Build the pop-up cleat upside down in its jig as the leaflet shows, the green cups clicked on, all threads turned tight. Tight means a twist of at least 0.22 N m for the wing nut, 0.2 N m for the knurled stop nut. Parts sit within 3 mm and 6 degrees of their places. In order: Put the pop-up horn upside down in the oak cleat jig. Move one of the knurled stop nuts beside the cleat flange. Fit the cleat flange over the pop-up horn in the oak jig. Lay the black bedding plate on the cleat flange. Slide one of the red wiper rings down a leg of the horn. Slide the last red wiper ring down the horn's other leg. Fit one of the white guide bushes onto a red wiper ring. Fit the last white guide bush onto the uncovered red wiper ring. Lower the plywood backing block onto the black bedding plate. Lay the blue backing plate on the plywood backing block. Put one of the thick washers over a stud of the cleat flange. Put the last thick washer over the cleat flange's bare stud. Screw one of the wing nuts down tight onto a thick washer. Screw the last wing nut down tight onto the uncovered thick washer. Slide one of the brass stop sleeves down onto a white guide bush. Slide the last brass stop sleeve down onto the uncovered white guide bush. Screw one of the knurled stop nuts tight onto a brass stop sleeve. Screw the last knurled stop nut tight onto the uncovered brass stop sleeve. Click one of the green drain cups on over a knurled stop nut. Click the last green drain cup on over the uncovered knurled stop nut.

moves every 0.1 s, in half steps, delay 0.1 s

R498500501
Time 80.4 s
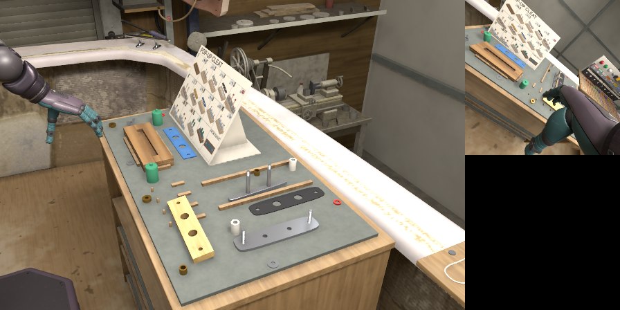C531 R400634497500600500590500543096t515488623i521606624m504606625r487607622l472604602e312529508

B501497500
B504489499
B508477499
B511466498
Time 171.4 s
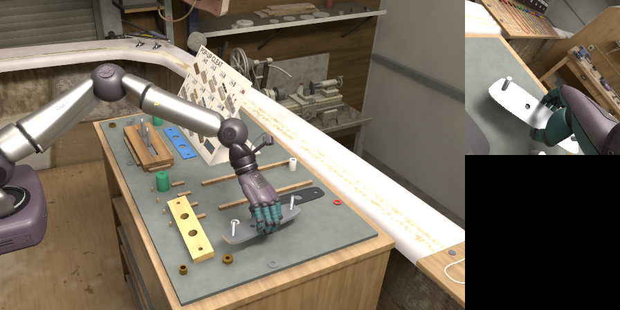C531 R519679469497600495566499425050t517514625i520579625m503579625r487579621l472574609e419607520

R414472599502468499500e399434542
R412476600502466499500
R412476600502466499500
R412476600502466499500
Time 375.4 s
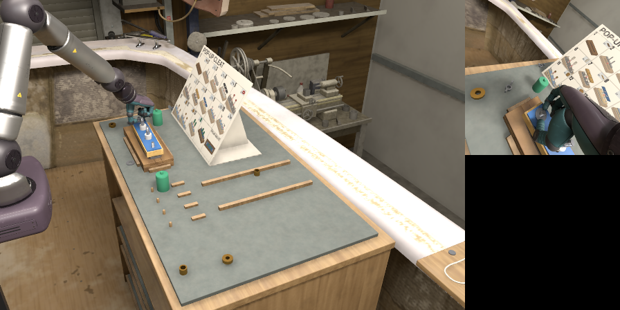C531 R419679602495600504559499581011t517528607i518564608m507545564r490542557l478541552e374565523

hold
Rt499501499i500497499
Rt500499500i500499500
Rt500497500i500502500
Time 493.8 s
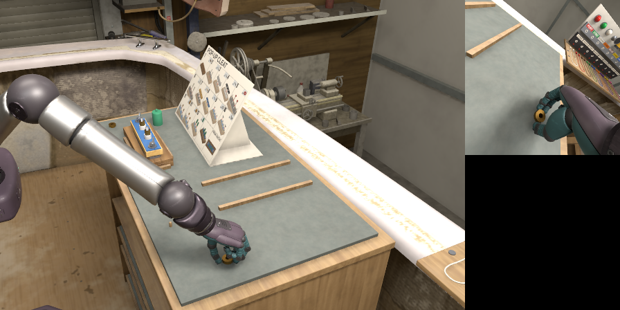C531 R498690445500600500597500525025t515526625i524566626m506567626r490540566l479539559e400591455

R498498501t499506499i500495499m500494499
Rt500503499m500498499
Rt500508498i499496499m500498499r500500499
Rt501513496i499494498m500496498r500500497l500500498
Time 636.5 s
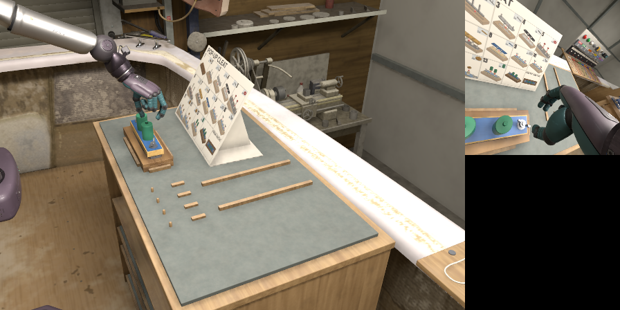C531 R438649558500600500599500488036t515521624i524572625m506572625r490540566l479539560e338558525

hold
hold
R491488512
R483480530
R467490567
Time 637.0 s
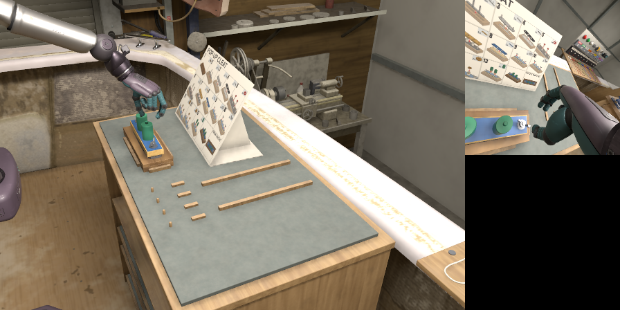C531 R438648559500600500599500488036t515521624i524572625m506572625r490540566l479539560e338558525

R453510597
R440526621500498500500
R436536632
R434538636
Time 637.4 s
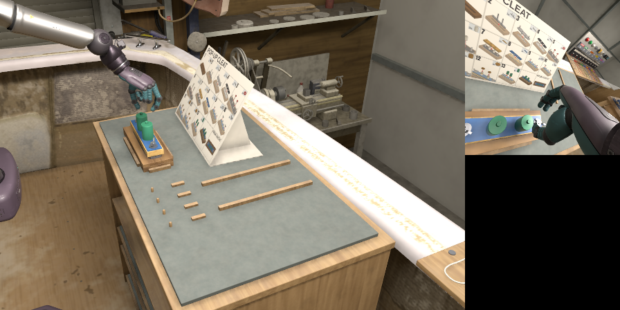C531 R431650575500600500599500489036t515521624i524572625m506572625r490540566l479539560e335561530

R436540635
R439548622501498502500
R449558602
R464564569
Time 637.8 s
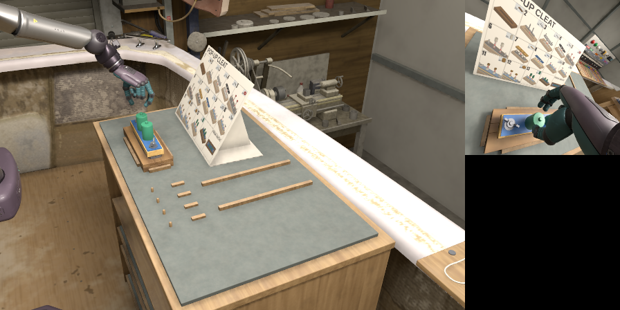C531 R422655593500600500599500489036t515521624i524572625m506572625r490540566l479539560e331569542

R479562538
R489546516
hold
hold
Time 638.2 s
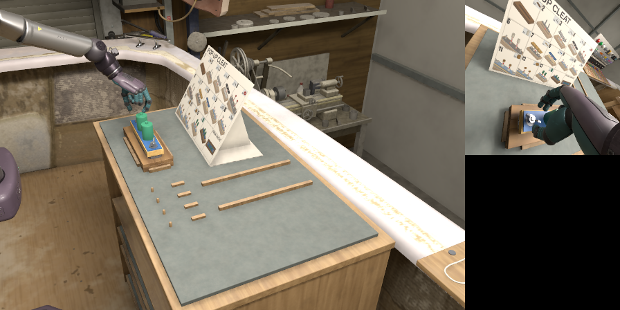C531 R418666603500600500599500490036t515521624i524572625m506572625r490540566l479539560e330575549

hold
hold
R500510497
R499522498
R499530498
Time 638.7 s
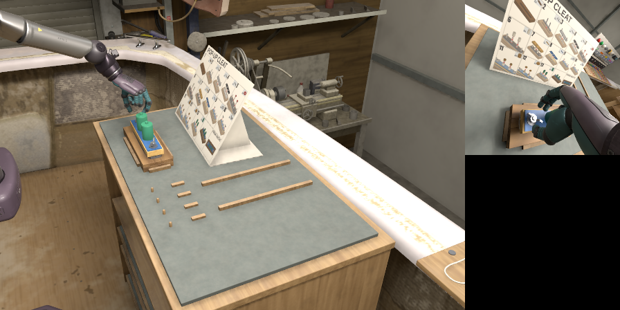C531 R418667603500600500600500490036t515521624i524572625m506572625r490540566l479539560e330576550

R499530498
R499528498500500497500
R499524496
R498516497
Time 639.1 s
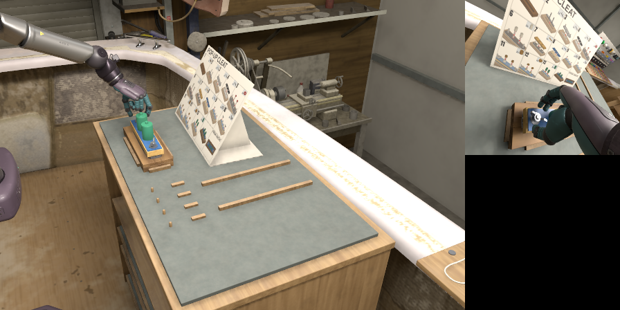C531 R418672603500600500599500490036t515521624i524572625m506572625r490540566l479539560e331578552

R499508496500500500500
Rr500500501
hold
Rr499500501
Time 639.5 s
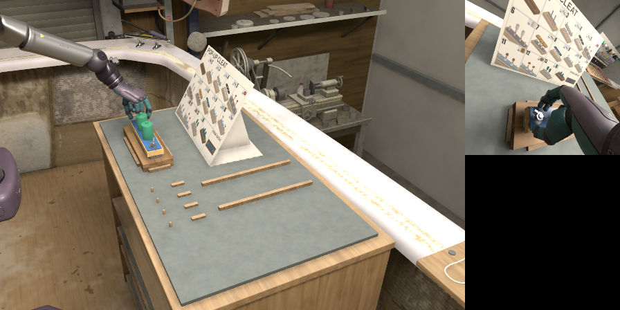C531 R418674603501600500600499490036t515521624i524572625m506572625r490540566l479539560e330579553

hold
Rt500504500i500496500m500495500
Rr500501500
Rt500504500i500496500m500495500
Rt500503500i500496500m500495500
Rt500503500i500496500m500495500
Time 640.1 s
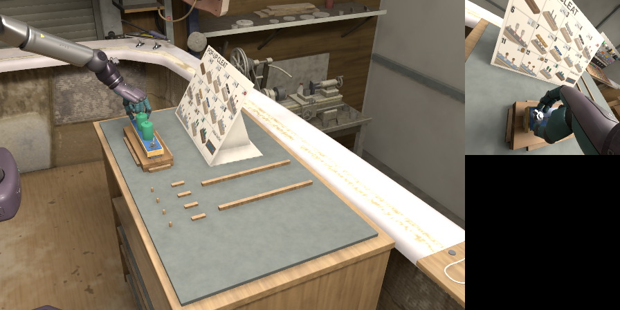C531 R418674603500600500600500490028t515525624i524568625m506567625r490540566l479539560e330579553

Rt500503500i500496500m500495500
Rt499504500i500496500m500495500
Rt499504500i500496500m500495500
Rt500504500i500496500m500495500
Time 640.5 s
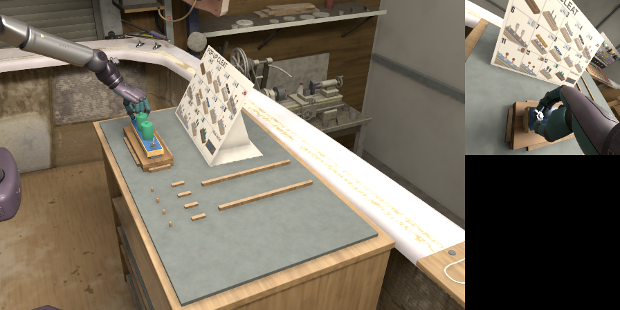C531 R418674603500600500600500490018t515529624i524563625m506561625r490540566l479539560e330579553

Rt500504500i500496500m500500499
Rt500504500i500496500m500501499
Rt500501500i500499500m500498499
Rt501504499i499498499m500494499r500500499l500500499
Rt501509497i499496498m499493498r500500497l500500497
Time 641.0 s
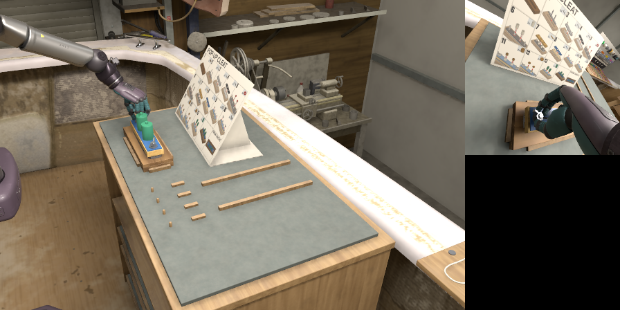C531 R418674603501600500600499490012t515532625i524559626m507560625r490540566l479539560e330579553

Rt501511496i499495498m499493497l501500497
Rr500500497
Rt501511497i499495499m500494498r500500497l501501498
Rl501501498
Rt500509498i499496499r500501497l500500498
R498498497t500507498m500496499r500501497l500500498
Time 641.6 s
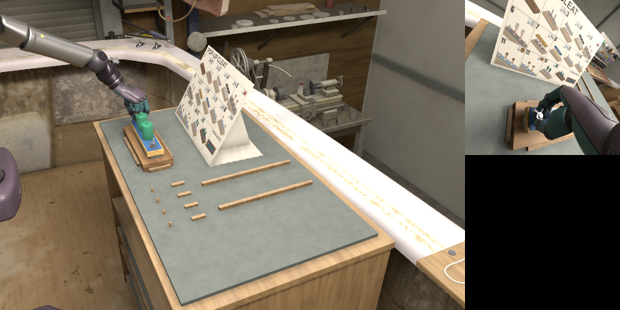C531 R418674603500600500600500490010t515533624i524559625m506558625r490540561l479540555e330579553

R496500498l500500498
R495500496t500508498i500497499r500501498l500501498
R495500496i500496499m500495498
Rt500509497i499495498m500494497r500501499l500501499
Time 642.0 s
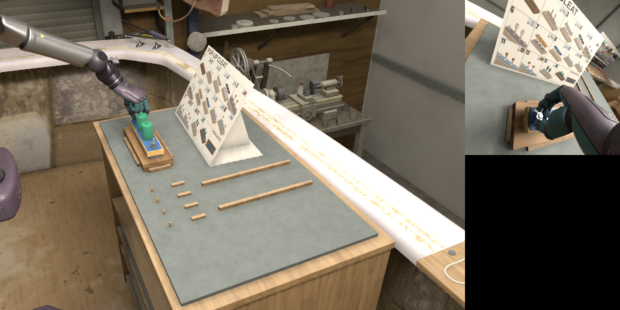C531 R418674603500600500600500490011t515533624i524559625m506559626r490541558l478540553e330579553

Rt500510497r500501499l500501499
Ri499494498m499493497
R495498496i499494498r500501499
Rr500501499
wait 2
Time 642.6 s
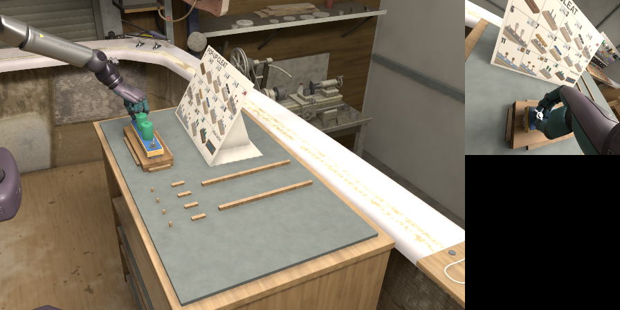C531 R417674603500600500600500490010t515534624i524559625m506558626r490543556l478542551e330579553

Rt500507498i499495498m500495498
Rt500502499i500498499m500498499
Rt500499500i500501500m500501500
Rt500497500i500503500m500503500
Rt500495500i500505500m500505500
Rt500489500i500512500m500514499r500498504l501498502
Ri499510500r500499504l501497503
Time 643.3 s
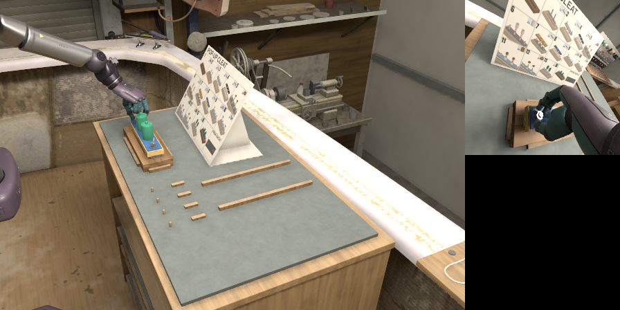C531 R417674603500600500600500490017t515531624i524563625m506562626r490543556l478542551e330579552

Ri499506500m500507500r500500505l501498505
Rm500501500r500499505
Rr500499505l500500503
Rr500499505
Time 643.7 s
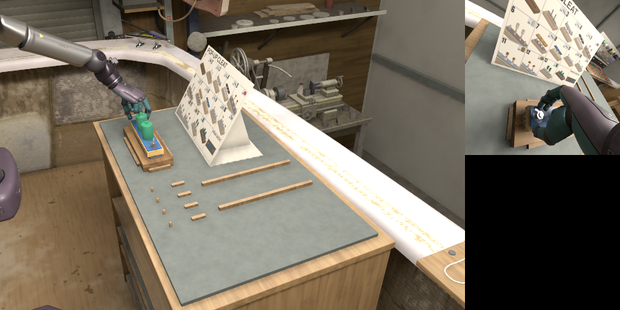C531 R417674603500600500600500490036t515522624i524572625m506573625r490540562l479539556e330579553

Rl500500502
R502494496r499500504
R502474496r499501503l500500502
R502448496
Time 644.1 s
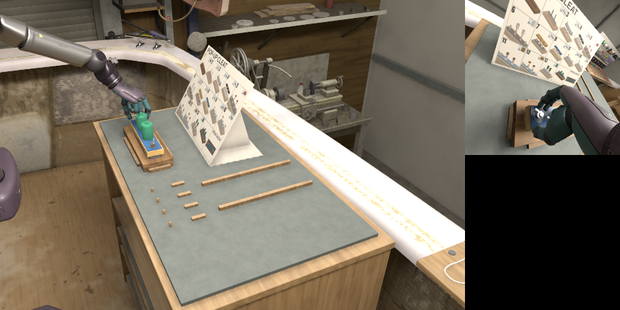C531 R417674603500600500600500490036t515521624i524572625m506573625r490539567l478539559e330579553

R500408497
R498382497r500500499
R499376498r500500498
R499392496
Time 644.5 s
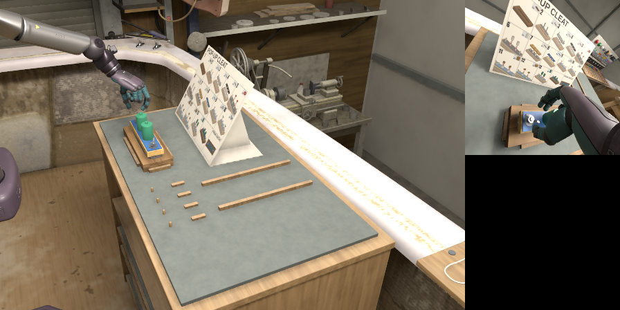C531 R417660603500600500599500490036t515521624i524572625m506573625r490540568l478539560e329574548

R499428496
hold
hold
R499494498
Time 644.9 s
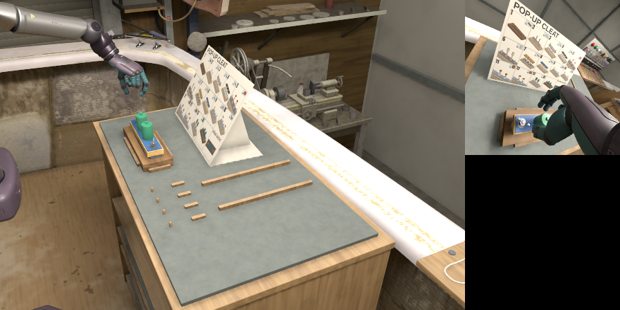C531 R417649603500600500600500490036t515521624i524572625m506573625r490540566l478539560e329569543

hold
hold
hold
hold
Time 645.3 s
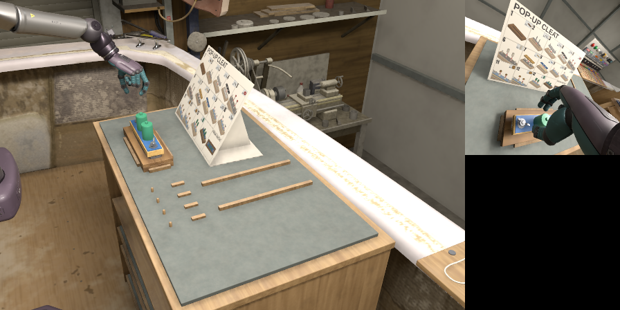C531 R417649603500600500600500490036t515521624i524572625m506573625r490540566l478539560e329569543

hold
hold
hold
hold
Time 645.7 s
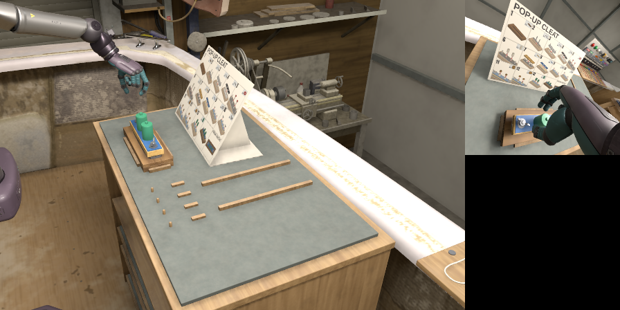C531 R417649603500600500600500490036t515521624i524572625m506573625r490540566l478539560e329569543

done
